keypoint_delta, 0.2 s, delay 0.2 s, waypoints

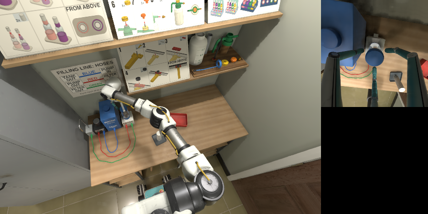R -293 967 597, 0 100 -1, 100 0 -7, 75, tips 0 -44 199, 38 22 199, -38 22 199. Camera 2018, 0 84 54, 100 0 0

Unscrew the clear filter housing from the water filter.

R500512499495500501504500502t500500500i500500500m500500500
